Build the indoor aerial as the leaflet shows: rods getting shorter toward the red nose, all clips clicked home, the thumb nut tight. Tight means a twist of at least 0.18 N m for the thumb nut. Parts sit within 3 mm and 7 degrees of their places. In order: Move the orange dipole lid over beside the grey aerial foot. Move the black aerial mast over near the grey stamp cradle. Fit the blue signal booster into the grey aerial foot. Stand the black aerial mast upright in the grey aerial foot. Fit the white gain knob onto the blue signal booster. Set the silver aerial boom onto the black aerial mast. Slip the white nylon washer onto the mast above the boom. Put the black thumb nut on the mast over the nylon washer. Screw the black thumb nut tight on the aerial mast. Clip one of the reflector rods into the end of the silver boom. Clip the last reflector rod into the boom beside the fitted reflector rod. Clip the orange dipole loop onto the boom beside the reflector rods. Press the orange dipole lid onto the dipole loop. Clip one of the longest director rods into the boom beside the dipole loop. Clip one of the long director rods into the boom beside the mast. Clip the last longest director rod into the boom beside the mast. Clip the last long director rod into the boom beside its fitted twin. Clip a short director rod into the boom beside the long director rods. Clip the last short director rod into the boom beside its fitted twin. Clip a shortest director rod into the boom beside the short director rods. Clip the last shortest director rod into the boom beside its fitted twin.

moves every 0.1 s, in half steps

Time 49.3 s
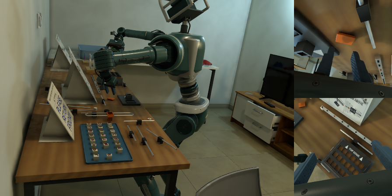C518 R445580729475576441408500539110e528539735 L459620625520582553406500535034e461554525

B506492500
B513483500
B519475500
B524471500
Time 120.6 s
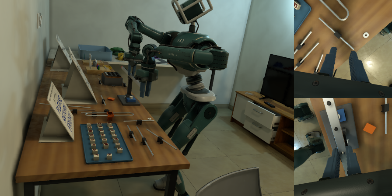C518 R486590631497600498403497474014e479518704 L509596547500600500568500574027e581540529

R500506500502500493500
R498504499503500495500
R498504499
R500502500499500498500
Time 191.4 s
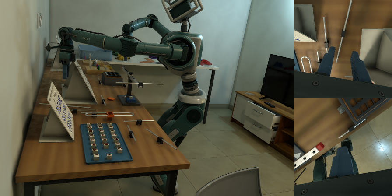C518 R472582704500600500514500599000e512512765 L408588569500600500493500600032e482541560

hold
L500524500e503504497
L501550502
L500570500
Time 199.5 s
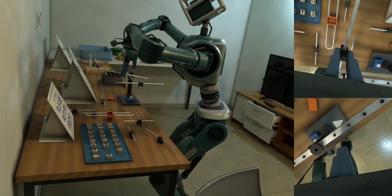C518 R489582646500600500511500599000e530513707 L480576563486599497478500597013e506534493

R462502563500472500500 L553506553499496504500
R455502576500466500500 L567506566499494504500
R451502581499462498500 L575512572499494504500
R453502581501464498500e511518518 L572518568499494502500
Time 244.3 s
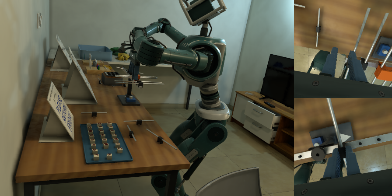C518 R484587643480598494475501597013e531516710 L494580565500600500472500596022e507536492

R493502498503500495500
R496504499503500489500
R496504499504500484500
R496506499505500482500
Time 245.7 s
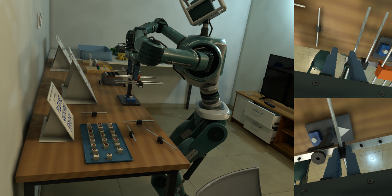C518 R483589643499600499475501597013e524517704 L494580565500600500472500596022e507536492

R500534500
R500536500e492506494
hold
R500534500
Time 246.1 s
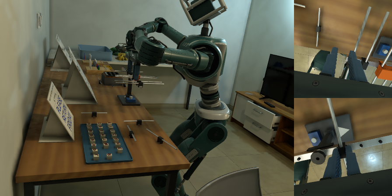C518 R483589643499600499475501597013e524516703 L494580565500600500472500596022e507536492

R500526500
R500518500
R500512500
R500506500
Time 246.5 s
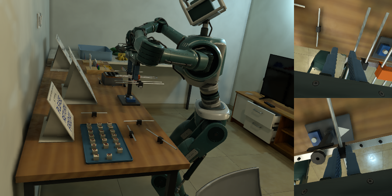C518 R483589643499600498475501597013e524516703 L494580565500600500472500596022e507536492

R500504500
R500504500501500498500
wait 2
R500504500501500498510
hold
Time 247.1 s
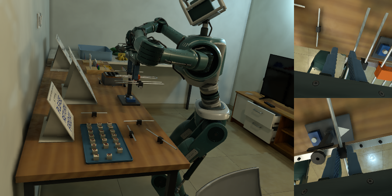C518 R483589643500600499475501597021e524516703 L494580565500600500472500596022e507536492

hold
hold
hold
hold
R500480500
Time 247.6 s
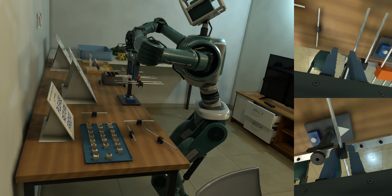C518 R483589643500600499475501597023e524516703 L494580565500600500472500596022e507536492

R500460500
R500450500
R500456500
R498474501
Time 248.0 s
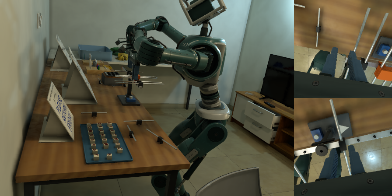C518 R483580643500600499475501597023e526513703 L494580565500600500472500596022e507536492

R500490500
hold
R500500500
B500499501
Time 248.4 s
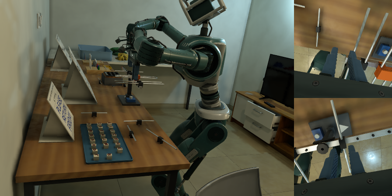C518 R483579643500600499475501597023e526513703 L494580565500600500472500596022e507536492

B498496509
B495491524
B492484541
B490478555
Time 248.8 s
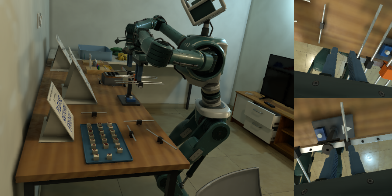C518 R482579639500600499467501594023e521513703 L499580562500600500464500593022e515536491

B488474565
B487472570
B487472571
B488474565
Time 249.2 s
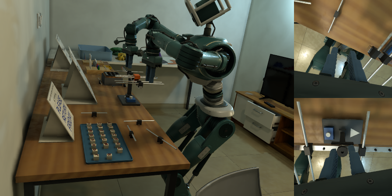C518 R482579629501600499449501586023e507513699 L514580557500600500446500584022e543536490

B490478555
B492484541
B495491525
hold
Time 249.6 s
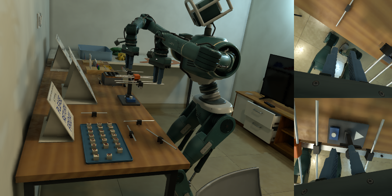C518 R482579624501600499440501580023e499513696 L522580556500600500438500578022e561536493

hold
hold
hold
hold
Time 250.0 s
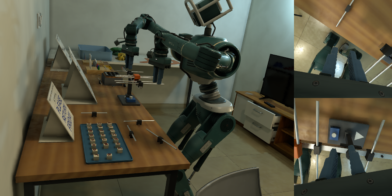C518 R482579624501600499440501580023e499513695 L522580556500600500438500578022e561536493

L502510485500512500510
L504520470500526500500
L505526459500534500500
L506526457498536501500
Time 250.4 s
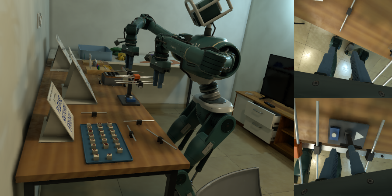C518 R482579624501600499440501580023e499513696 L522583551500600500450500587032e566539490

L506528457498538501500
L506528457500538500500
L505528455501538502500
L505526455499538502500
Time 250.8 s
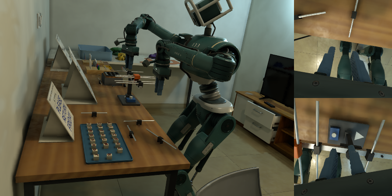C518 R482579624501600499440501580023e499513696 L524590540500600501479499598032e575543487

L506528457498538501500
L504528457498538501500
L504528457500538500500
L505526455500538500500
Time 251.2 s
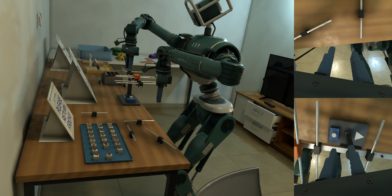C518 R482579624501600499440501580023e499513696 L525596531500600501507499600032e582546485

L506526457498538501500
L506528457498538501500
L506528457498538501500
L505528455498538501500
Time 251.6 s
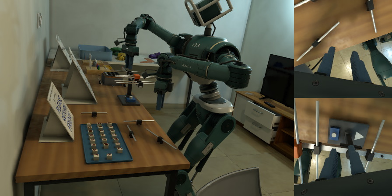C518 R482579624501600499440501580023e499513696 L526601522500600500534500594032e590547483

L505528455498538501500
L506528457500540500500
L506526457500538500500
L506528457500538500500
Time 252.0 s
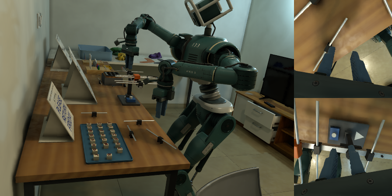C518 R482579624501600499440501580023e499513696 L527606514500600500555500583032e595548483

L504528457498538501500
L504528457498538501500
L505524459498536501500
L504520465500530500500
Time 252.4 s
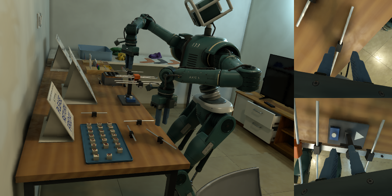C518 R482579624501600499440501580023e499513696 L528613504500600500577500563032e599549483

L503512480500518500500
L500504494
L500500500
hold
L501502498
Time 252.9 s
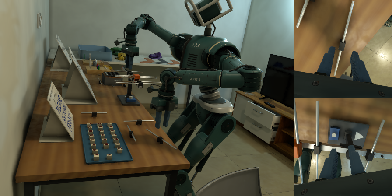C518 R482579624501600499440501580023e499513696 L529614502500600500581500559032e600549483

L504512493
L505524490
L506540492
L503548497e494502500
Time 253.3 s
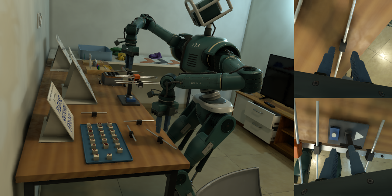C518 R482579624501600499440501580023e499513696 L530619501500600500581500559032e601550483

L500546500
L498534501
L501526502
L500516500
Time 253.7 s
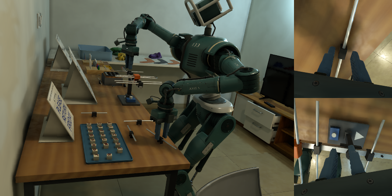C518 R482579624501600499440501580023e499513696 L530627501500600500581500559032e599551483

L500510500
hold
hold
L500500500500502500468
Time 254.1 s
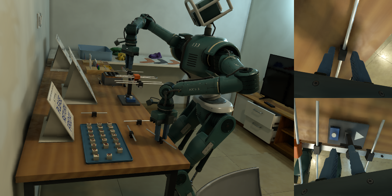C518 R482579624501600499440501580023e499513696 L530628501500600500581500559032e599551483

hold
hold
hold
hold
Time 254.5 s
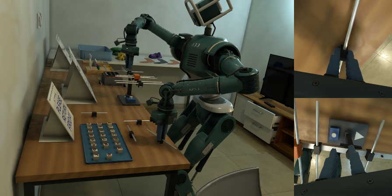C518 R482579624501600499440501580023e499513696 L530628501500600500581500559013e599551483

hold
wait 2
R484502511 L499476502500498500500
R467504522 L495450512501496502500
R445506539 L487434539501488502500
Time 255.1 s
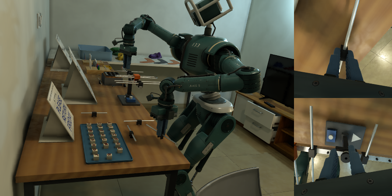C518 R478579627501600499440501580023e499514697 L529621502499600500580501560013e600550483

R431508547 L478434569502480501500
R421510552 L472438589503476503500
R420512555 L468442597504474505500
R420516555502500501500e498516509 L469444599505472503500e433490505
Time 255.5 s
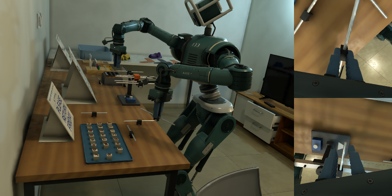C518 R462582638501600499440501580023e499519702 L523608521496600501568502574013e592549483

R421522552e497514503 L469444599505472503500e426486509
R425526549e494518500 L468446597505472503500e421486515
R431528547e491522498 L469446599506472505500e418486520
R442524538e493518496 L469444599506472505500e414482527
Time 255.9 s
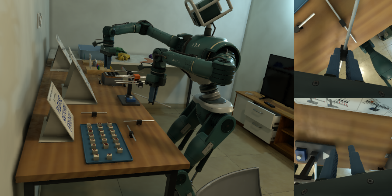C518 R446587649501600500440500580023e498523702 L516597541493600502552501586013e575546486

R460518526 L470444596503472503500e412478534
R481508512 L468444597503472503500e409474543
R495502504 L468446597505474503500e414472548
R500500500 L469446599506472505500e418468555
